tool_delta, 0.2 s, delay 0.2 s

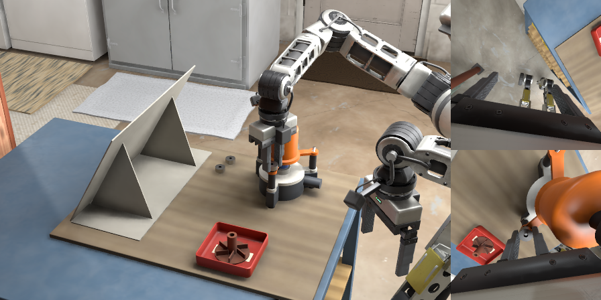R 101 824 1276, 0 100 1, 78 -1 63, 27. L 268 729 856, 0 100 0, -31 0 95, 110. Base. Camera 963, -1 52 85, 100 1 0

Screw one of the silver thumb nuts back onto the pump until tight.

R500499500501501501510 L500500500500500500500 B500500500
